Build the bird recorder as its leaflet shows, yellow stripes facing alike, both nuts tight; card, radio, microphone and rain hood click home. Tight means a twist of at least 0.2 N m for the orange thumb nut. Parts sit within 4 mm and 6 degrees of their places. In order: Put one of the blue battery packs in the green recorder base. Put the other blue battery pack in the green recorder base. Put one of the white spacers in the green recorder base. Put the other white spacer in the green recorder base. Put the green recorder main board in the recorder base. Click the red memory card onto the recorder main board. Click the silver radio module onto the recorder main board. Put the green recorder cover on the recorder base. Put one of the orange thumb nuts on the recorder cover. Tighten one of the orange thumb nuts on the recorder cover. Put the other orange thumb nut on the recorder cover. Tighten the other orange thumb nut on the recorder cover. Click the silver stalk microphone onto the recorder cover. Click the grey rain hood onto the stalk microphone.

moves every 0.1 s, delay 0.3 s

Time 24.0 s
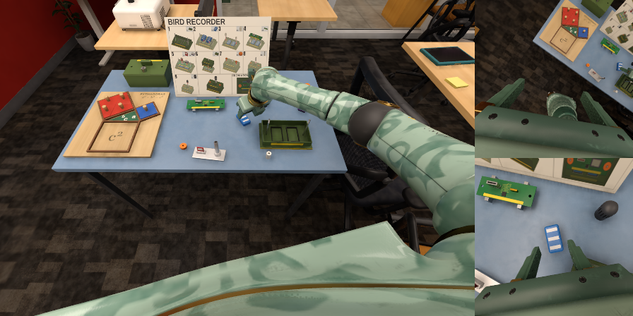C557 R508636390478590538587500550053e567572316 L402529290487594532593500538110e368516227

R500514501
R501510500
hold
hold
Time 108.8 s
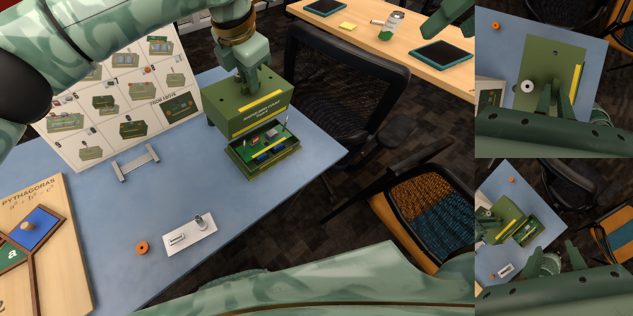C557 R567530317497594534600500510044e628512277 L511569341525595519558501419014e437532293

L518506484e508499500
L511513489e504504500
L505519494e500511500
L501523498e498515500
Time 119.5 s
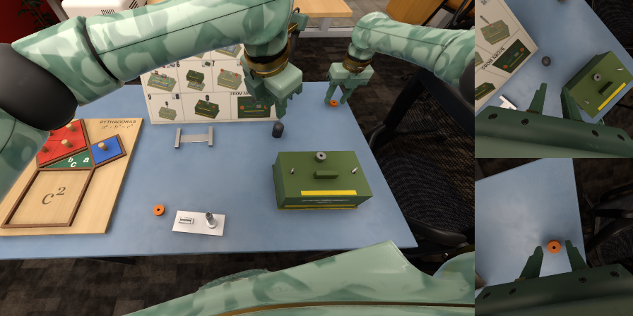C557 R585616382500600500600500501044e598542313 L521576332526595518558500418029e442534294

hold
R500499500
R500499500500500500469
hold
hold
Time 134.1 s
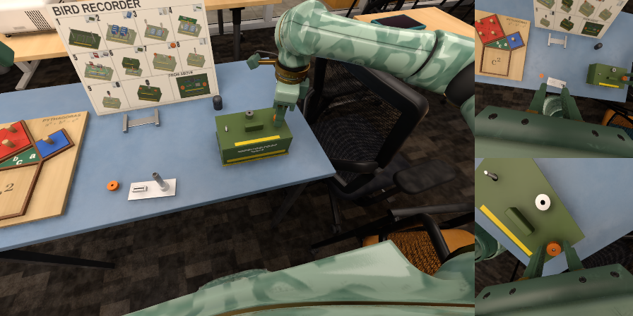C557 R529596343500600500499500600036e595545314 L433529300494594534598500518029e380498242

R500500500500500500500
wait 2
R500499499500524500477
R500499499500548500500e502486501
R500499500500556500500
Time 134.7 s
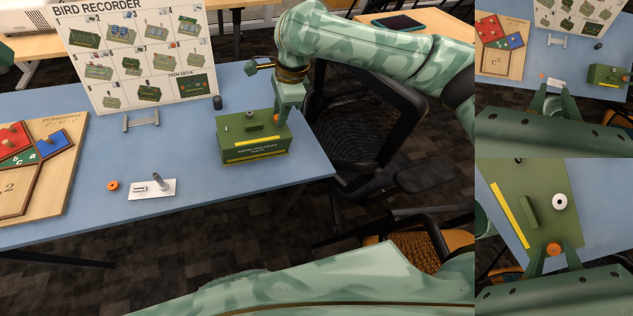C557 R529596343500600499489500599036e595546314 L433529300494594534598500518029e380498242

R500500500500556500500
R500499500500557499500
R501499500500556499500
R500499500500556499500
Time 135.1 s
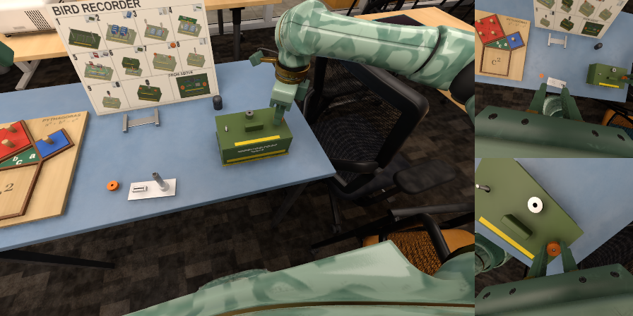C557 R529596343499600500563501578025e595540315 L433529300494594534598500518029e380498242

R500499499500556499500
R501499499500556499500
R501500499500556499500
R501499499500557499500e496485501
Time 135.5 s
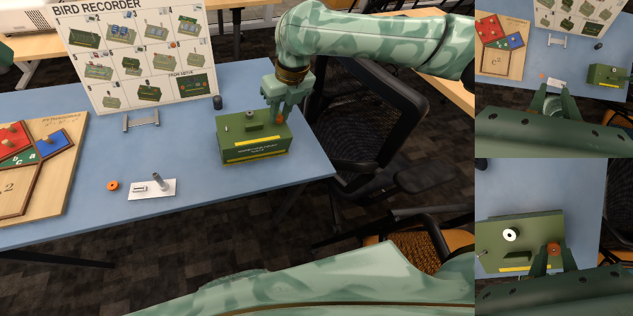C557 R529596343500600500599500515025e595535315 L433529300494594534598500518029e380498242

R500499499499557499500
R500500500499557499500
R500500500499555499500
R500499500499556499500
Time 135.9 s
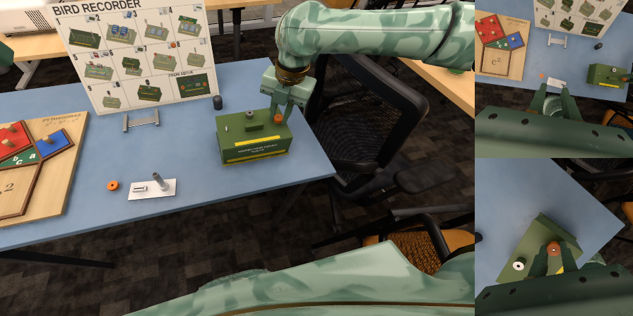C557 R529596343500600500568500427025e594530315 L433529300494594534598500518029e380498242

R500499499499556500500
R500499499499556500500e497485499
R500499499499557500500
R500499499499557500500
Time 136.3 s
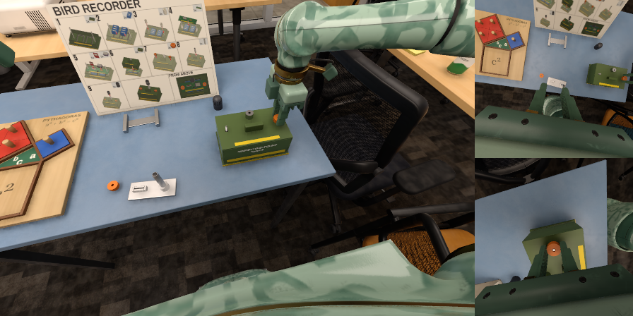C557 R529596343500600500490500400025e593525315 L433529300494594534598500518029e380498242

R500499499499556500500
R500499499499556500500
R500499499499555500500e493484499
R500499500499556500500
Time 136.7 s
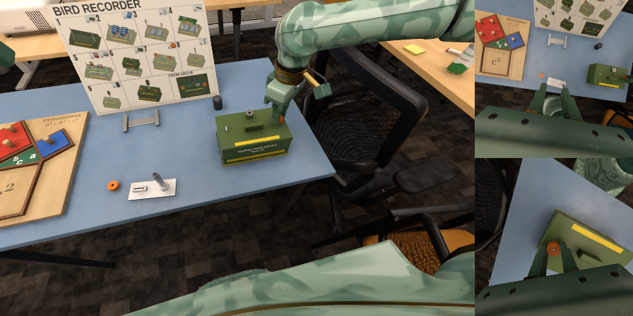C557 R529596343500600500424500435025e591519315 L433529300494594534598500518029e380498242

R500500500500556500500e496494499
R500500500500556500500e502503500
R500500499500556500500
R500500499500557499500
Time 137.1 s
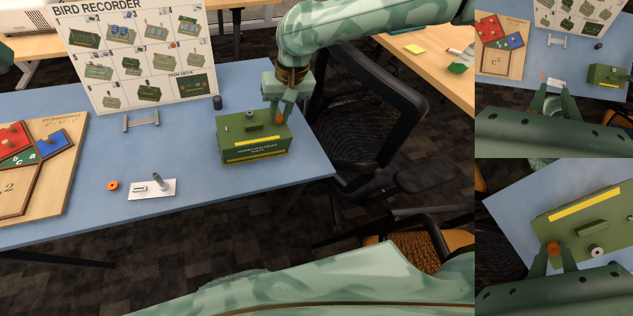C557 R529596343499600499403500524025e589514314 L433529300494594534598500518029e380498242

R500500499500552499500
R500499499500533500500
hold
hold
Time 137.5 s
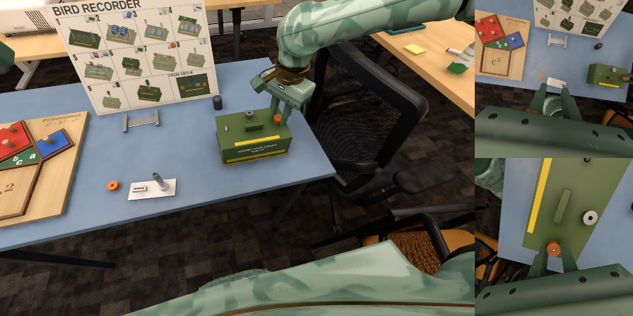C557 R529596343499600500445500584025e587510314 L433529300494594534598500518029e380498242

hold
R500499499500476500511
R500499499500452500500
R500499500500444500500
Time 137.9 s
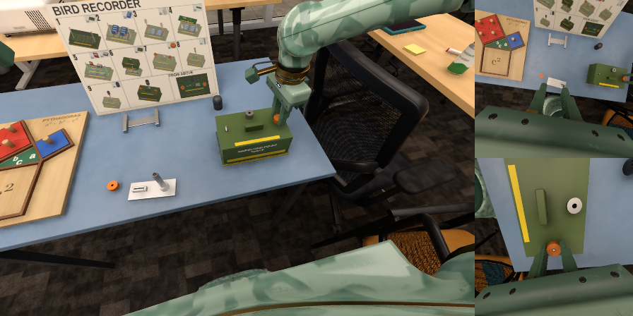C557 R529596343499600500462500592025e587509313 L433529300494594534598500518029e380498242

R500500500500444500500
R501500500501445500500
R501500500501443500500
R500500500501444500500
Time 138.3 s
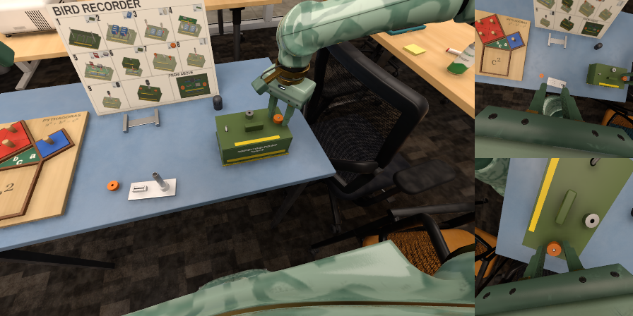C557 R529596343499600500413500549036e590516314 L433529300494594534598500518029e380498242

R500500499500444500500
R500499499500443500500
R500499500501444500500
R500500500501444500500
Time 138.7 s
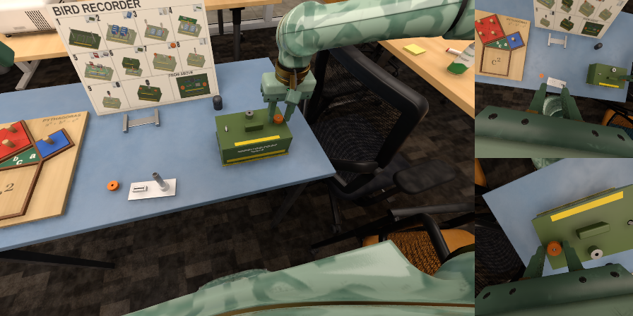C557 R529596343499600500406499466036e593522315 L433529300494594534598500518029e380498242

R500500499501443500500
R500500499501443500500
R500500500501445500500e501508500
R500500500501444500500
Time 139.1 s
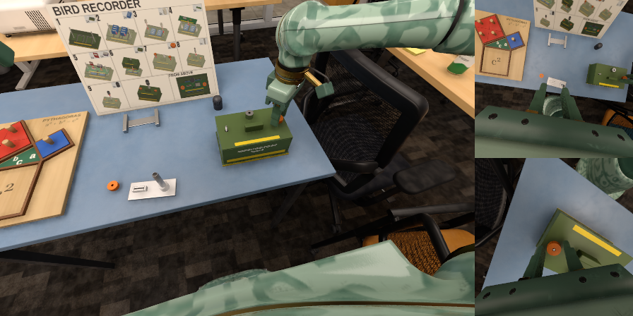C557 R529596343499600500475500403036e595529315 L433529300494594534598500518029e380498242

R500499499501443500500
R500500499500444500500
R500500500500444500500
R500500500501444500500
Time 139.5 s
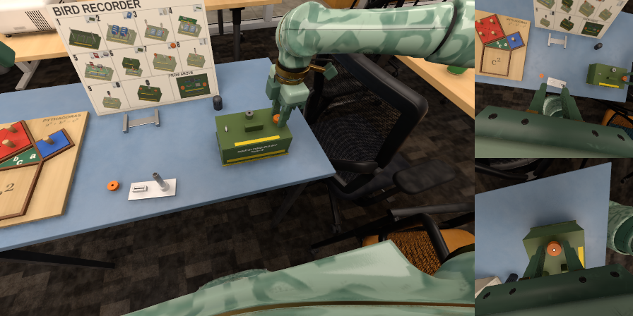C557 R529596343499600500548501412036e595533315 L433529300494594534598500518029e380498242

R500499499501444500500
R500499499501445500500
R500500499501444501500
R500500500501444501500
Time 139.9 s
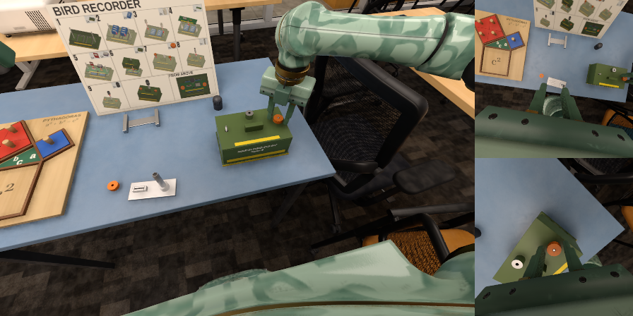C557 R529596343499600500598501479036e595539315 L433529300494594534598500518029e380498242

R501500500501444500500
R501500499501444500500
R500500499500444500500
R500499500500444500500
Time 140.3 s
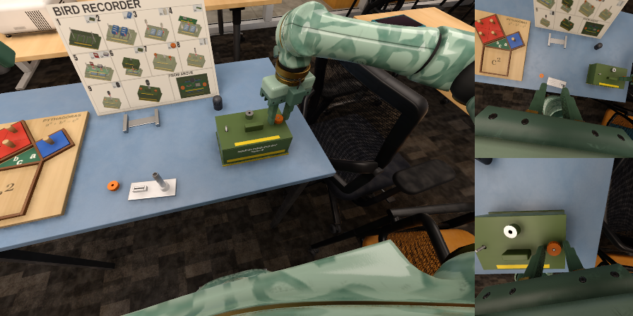C557 R529596343498600500581501559036e595544314 L433529300494594534598500518029e380498242

R500500500501447500500
R500500499501467500500
R500499499500489500500
hold
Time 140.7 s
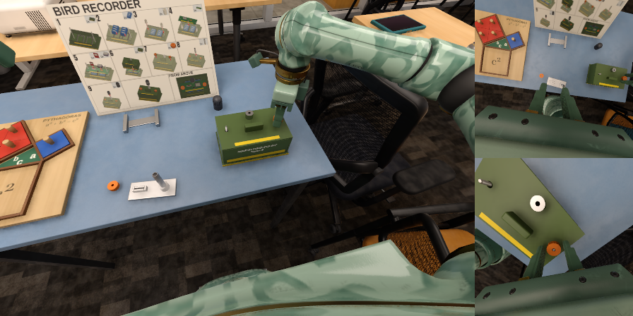C557 R529596343499600499509501600036e595549314 L433529300494594534598500518029e380498242

hold
R500500499500524500477
R500500499500548500500
R500499500499555500500e502484502
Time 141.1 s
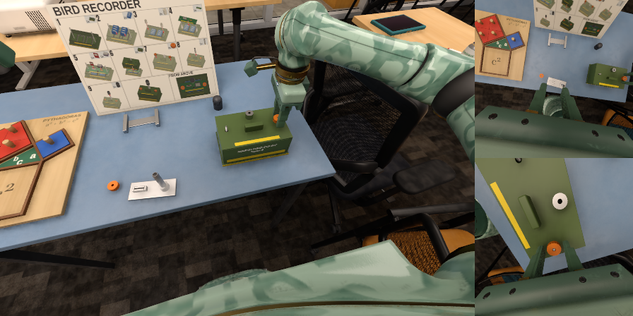C557 R529596343499600499489500599036e594550314 L433529300494594534598500518029e380498242

R500499500499556500500
R500499500499556499500
R500499500499556499500
R500499500500556500500
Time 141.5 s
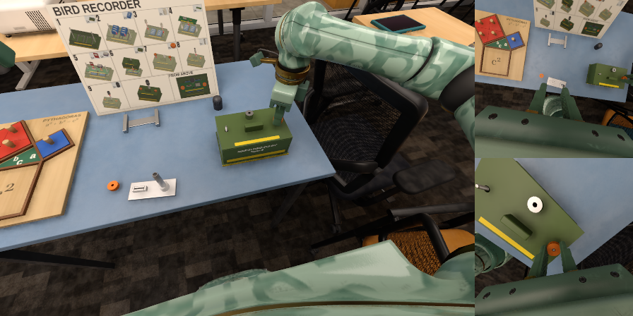C557 R529596343499600499554501584023e595544314 L433529300494594534598500518029e380498242

R500499500500556500500
R500499500499556499500
R500499500499556499500
R500499500499556499500
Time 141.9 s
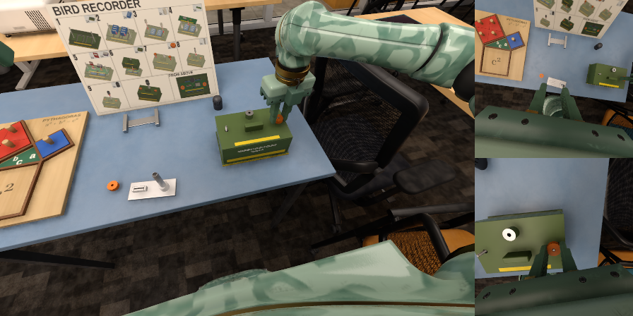C557 R529596343499600500599501514023e596539315 L433529300494594534598500518029e380498242

R501499499499555499500
R501499499499556499500
R501499499499556500500
R500499499499557500500
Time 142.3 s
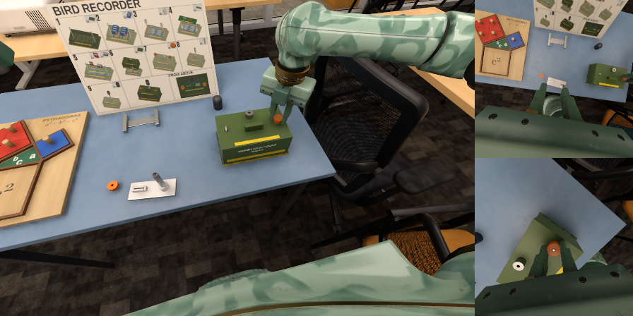C557 R529596343499600500576501435023e595534315 L433529300494594534598500518029e380498242

R500499499498556500500e495484501
R500499499498556500500
R500499499498556500500
R500499499498556500500
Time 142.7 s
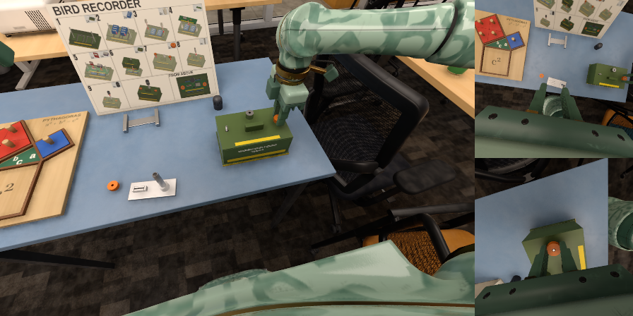C557 R529596343499600501500501400023e594529315 L433529300494594534598500518029e380498242

R500499499499556500500
R500499499499556500500
R500499499499557500500
R500499499499556500500
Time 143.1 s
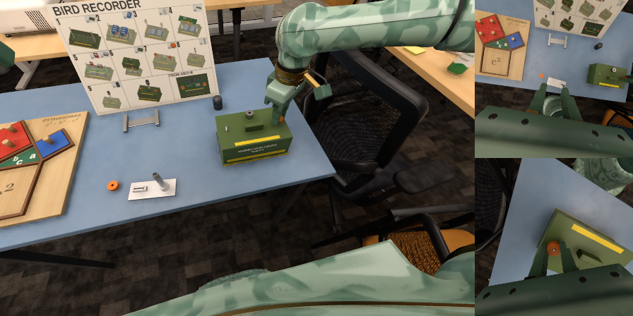C557 R529596343499600500418500442023e593523315 L433529300494594534598500518029e380498242

R500499499499556500500
R500499499499556500500
R500499499499555500500e493483499
R500499499499556500500
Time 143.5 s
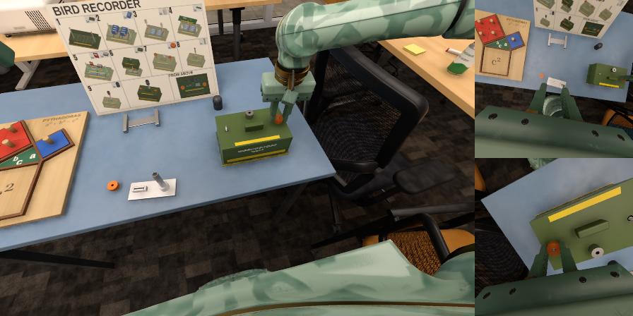C557 R529596343500600500401500514023e591518315 L433529300494594534598500518029e380498242

R500499499499552500500
R500499499499533500500
hold
hold
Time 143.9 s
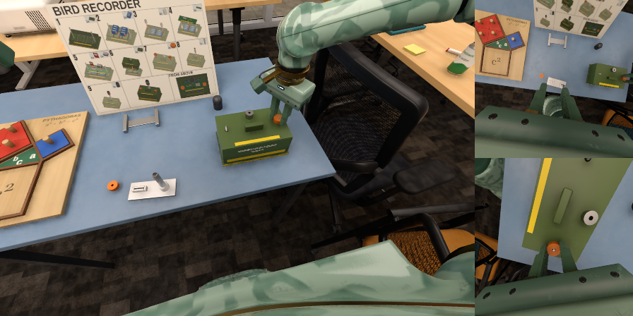C557 R529596343499600500445500584023e588511314 L433529300494594534598500518029e380498242

R500499499499500500500
hold
R500499499499496500513
R500499499500476500500
R500499499500455500500
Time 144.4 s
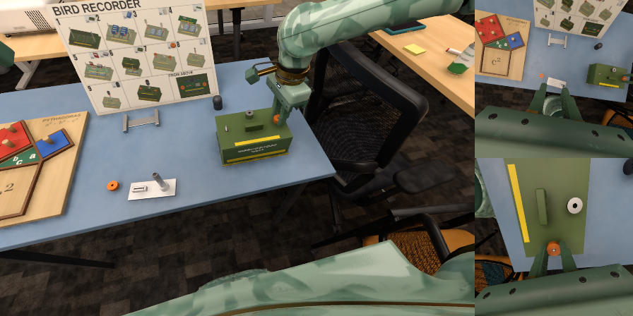C557 R529596343499600500462500592023e587510314 L433529300494594534598500518029e380498242

R500499500500446500500
R500499500500445500500
R500499499500444500500
R500500500501444500500
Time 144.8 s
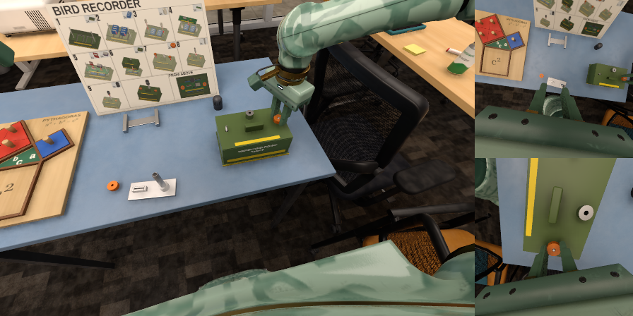C557 R529596343499600500425500566036e590515314 L433529300494594534598500518029e380498241

R500500500501444500500
R500500499501444500500e502510501
R500500499501445500500
R500500500501444500500
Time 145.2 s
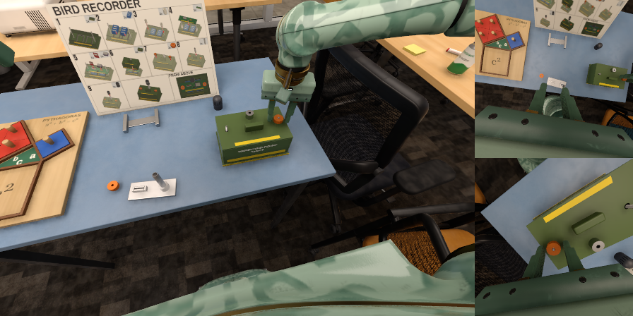C557 R529596343499600500401499486036e592521315 L433529300494594534598500518029e380498242

R500500500500443499500
R500499500500444499500
R500499499501444500500
R500500499501444501500
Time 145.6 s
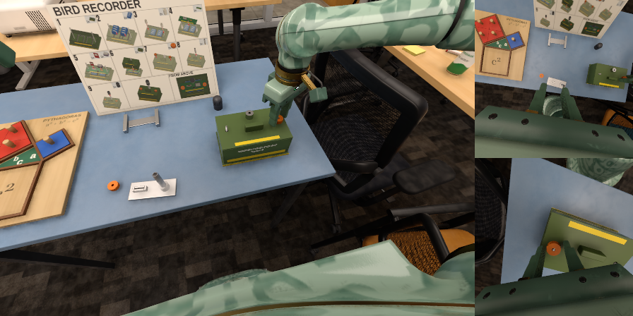C557 R529596343499600500455500411036e594526315 L433529300494594534598500518029e380498242

R501500499501444500500
R500500500501443500500
R500500500501444500500
R500500499501444500500
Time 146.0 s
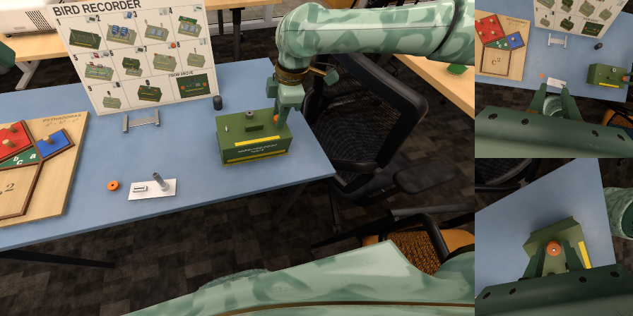C557 R529596343499600501528501404036e595532315 L433529300494594534598500518029e380498242

R500499499501444500500
R500499499501444500500
R500500500501443500500e500508500
R500500500500444500500
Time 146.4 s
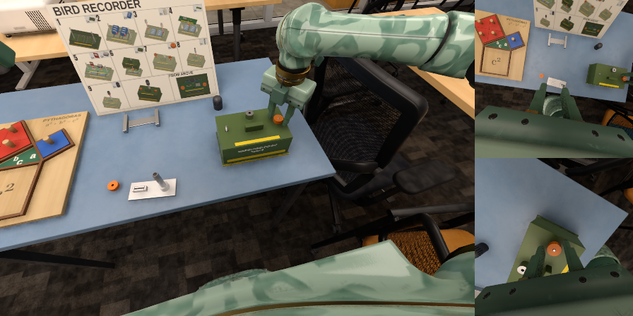C557 R529596343498600501595502468036e596538315 L433529300494594534598500518029e380498242

R500499499500444500500
R500500499501444500500
R500500499501444500500
R500500500501444500500
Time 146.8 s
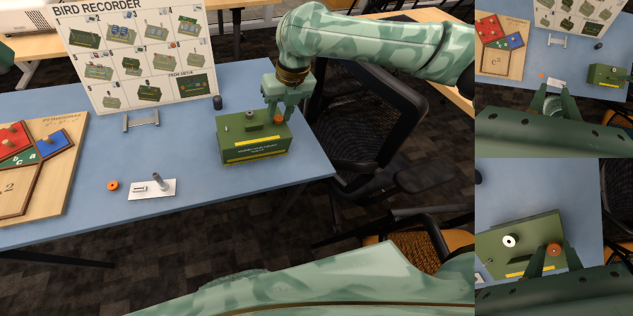C557 R529596343498600499591502541036e596542314 L433529300494594534598500518029e380498242

R500500500501444500500
R501500499501447500500
R501499499500468500500
hold
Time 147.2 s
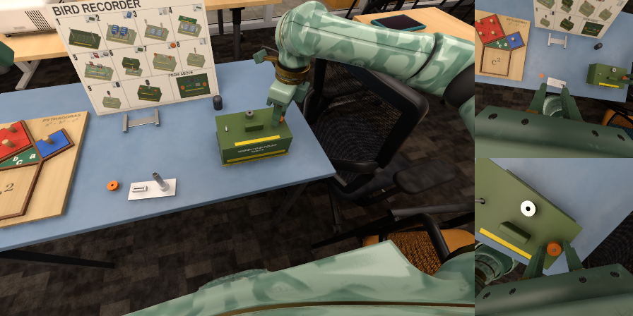C557 R529596343499600500528501596036e595547314 L433529300494594534598500518029e380498242

R499499500500499500500
hold
hold
hold
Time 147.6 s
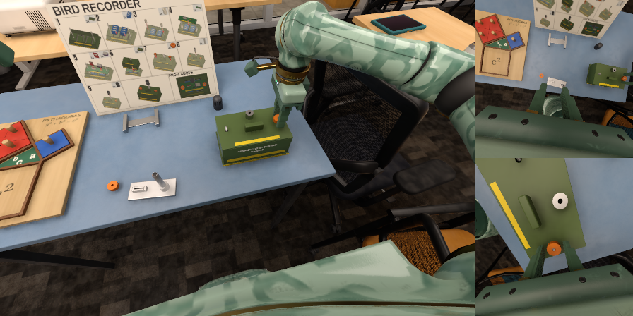C557 R529596343499600499489501599036e595549314 L433529300494594534598500518029e380498242

R501500499500524500477
R501500500500548500500
R500499500500555500500
R500499500499556500500
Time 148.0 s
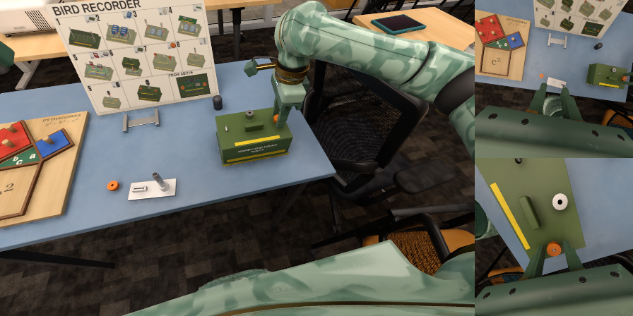C557 R529596343499600500514500599024e595548314 L433529300494594534598500518029e380498242

R500499500499556499500
R500499500499556499500
R500499500500556500500
R500499500500556500500
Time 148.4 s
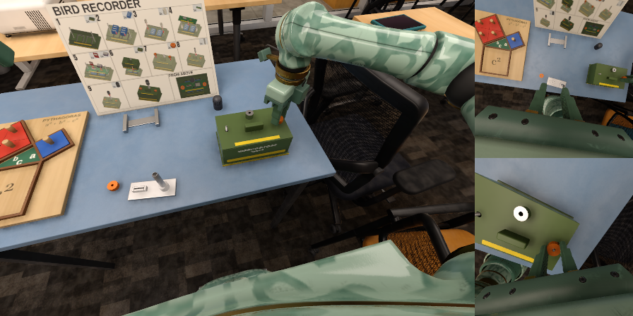C557 R529596343499600499578501563023e595543314 L433529300494594534598500518029e380498242

R500499500500555499500
R500499499499556499500e499485501
R500499499499557499500
R500499499499556499500
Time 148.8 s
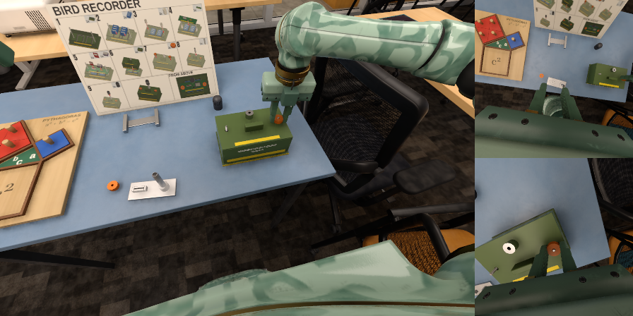C557 R529596343499600500596501473023e595538315 L433529300494594534598500518029e380498242

R500499499499556499500
R500499499499556499500
R500499499499557500500
R500499499499557500500
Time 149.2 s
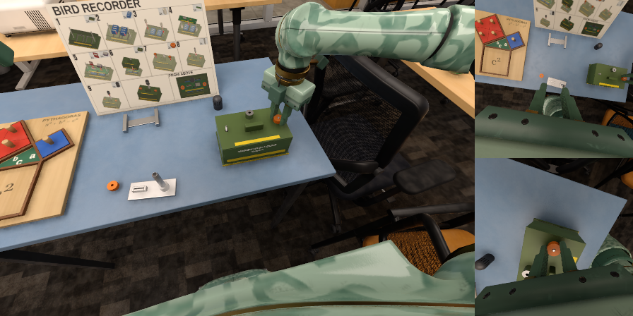C557 R529596343499600500543501410023e595532315 L433529300494594534598500518029e380498242

R500499499498556500500
R500499499498557500500e496485500
R500499499499556500500
R500499500499556500500
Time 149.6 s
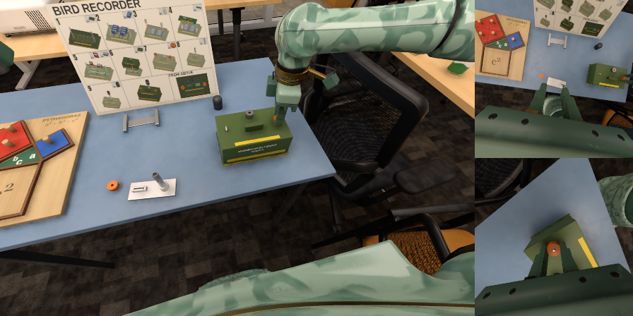C557 R529596343500600500458500409023e594527315 L433529300494594534598500518029e380498242

R500499500499556500500
R500499500499556500500
R500499500500557500500
R500499500500556500500e493484499
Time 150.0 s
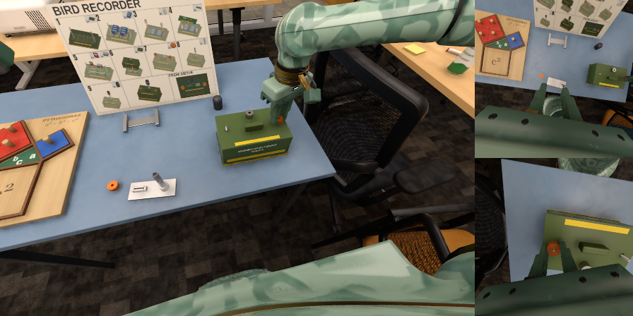C557 R529596343500600499408499461023e592521315 L433529300494594534598500518029e380498242

R500499499500556500500
R500499499499556500500e497492499
R500499499499556500500
R500499499499551500500
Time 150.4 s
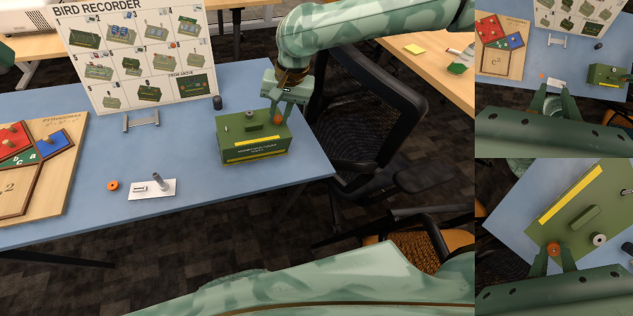C557 R529597343499600500410499544023e590515314 L433529300494594534598500518029e380498242

R500499500499533499500
hold
R500499500500502500500
hold
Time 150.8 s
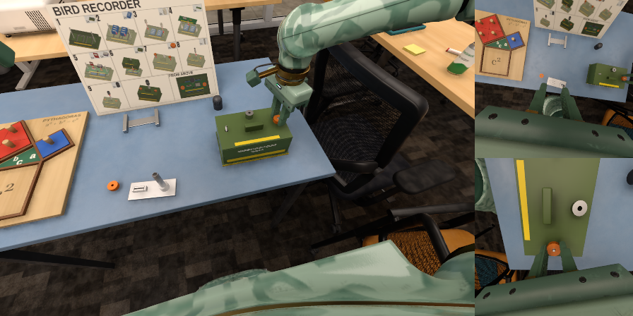C557 R529597343499600500460500592023e588512314 L433529300494594534598500518029e380498242

hold
R500499499500476500513
R500499499500452500500
R501500499500445500500
R501500500500444500500
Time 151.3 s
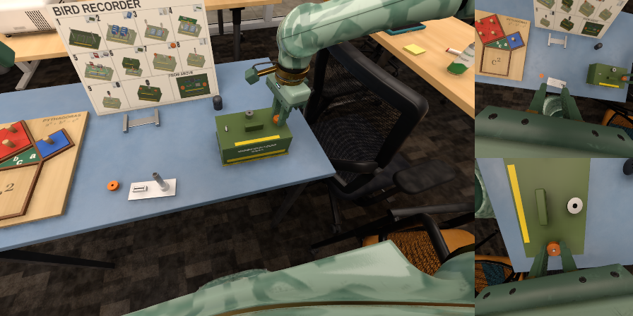C557 R529597343499600500457500590024e589513314 L433529300494594534598500518029e380498242

R500500500501443500500
R500500500501444500500
R500500499500444500500
R500499499500444500500
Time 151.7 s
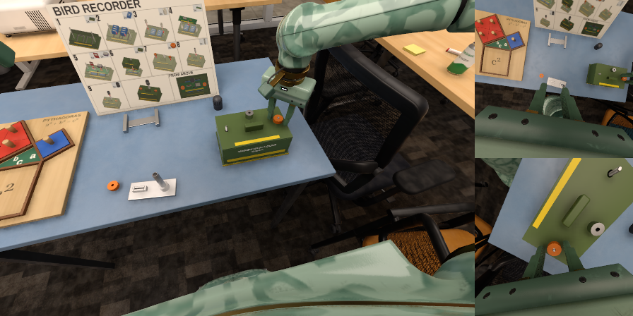C557 R529596343499600499404500529036e592519315 L433529300494594534598500518029e380498242

R500500499501444500500
R500500500501443500500
R500500500501444500500
R500500499500445500500
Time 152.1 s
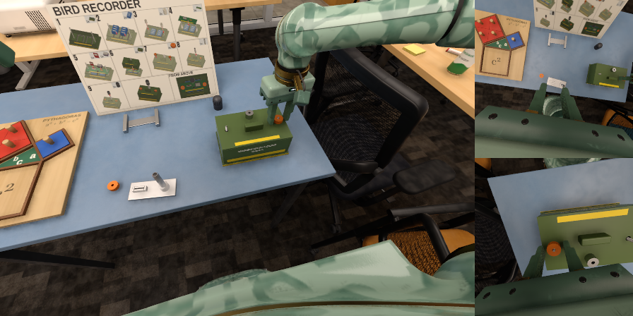C557 R529596343499600500416499447036e594526315 L433529300494594534598500518029e380498242

R500500499500443500500
R500499500501443501500
R500499500501444501500
R500500499501445500500e501508500
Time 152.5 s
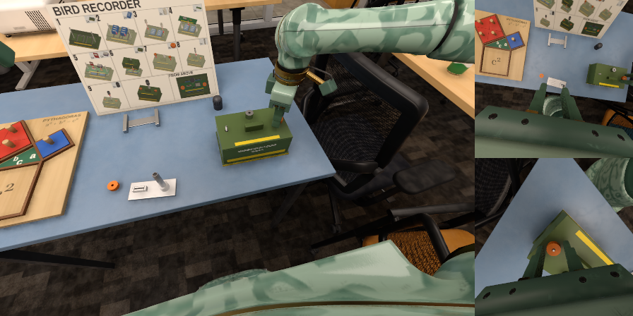C557 R529596343499600500485500401036e595531315 L433529300494594534598500518029e380498242

R500500499501444500500
R500499500501443500500
R501500500501444500500
R501500499501444500500
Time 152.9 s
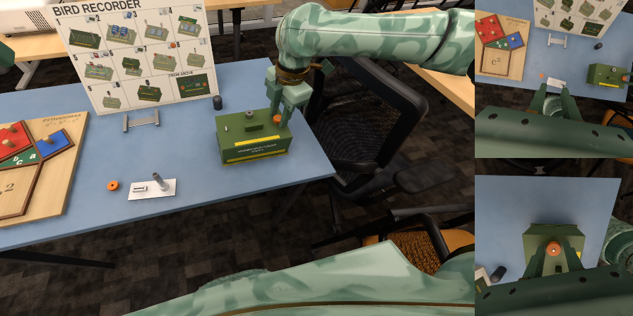C557 R529596343499600500565501424036e595536315 L433529300494594534598500518029e380498242

R500500499501444500500
R500500500501444500500
R500499500501445501500
R500499499500444501500
